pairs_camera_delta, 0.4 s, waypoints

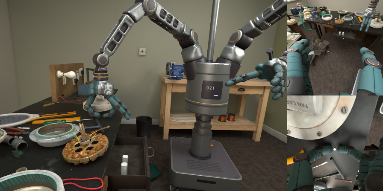R -259 134 1037, -4 97 22, 100 4 1, 16, tips 0 -24 208, 37 164 206, 0 20 211, -37 164 206. L 533 -49 837, -84 47 -28, -40 -17 90, 202, tips 0 120 232, 37 -117 234, 0 -117 234, -37 -117 234. Camera 496, 4 -98 -21

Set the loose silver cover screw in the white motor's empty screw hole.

R: position x=+0 y=+7 z=+2 rotation rx=-0.2 ry=+0.0 rz=+0.2 grip=-1 thumb thumb_x=+0 thumb_y=+1 thumb_z=+0 index index_x=+0 index_y=+0 index_z=+0 middle middle_x=+0 middle_y=+0 middle_z=+0 ring ring_x=+0 ring_y=+0 ring_z=+0 | L: position x=+0 y=+0 z=+0 rotation rx=+0.0 ry=+0.0 rz=+0.1
